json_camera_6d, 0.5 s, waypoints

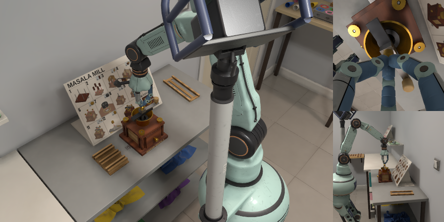R -102 -35 1257, -1 73 69, 26 -66 70, 0, tips 0 -7 147, 7 3 147, -6 3 148. Base. Camera 1049, 2 -73 -68
{"arm": {"position": [-0.102, -0.035, 1.257], "rotation": [-0.965, -0.188, 0.182, 0.262, -0.662, 0.703], "gripper": 0.000, "thumb": [0.000, -0.007, 0.147], "index": [0.007, 0.003, 0.147], "middle": [-0.006, 0.003, 0.148]}, "base": [0.000, 0.000, 0.000]}

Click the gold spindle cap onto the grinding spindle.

{"arm": {"position": [-0.101, -0.058, 1.235], "rotation": [-0.965, -0.188, 0.182, 0.262, -0.661, 0.703], "gripper": 0.045, "thumb": [0.000, -0.031, 0.146], "index": [0.027, 0.015, 0.147], "middle": [-0.026, 0.015, 0.146]}, "base": [0.000, 0.000, 0.000]}
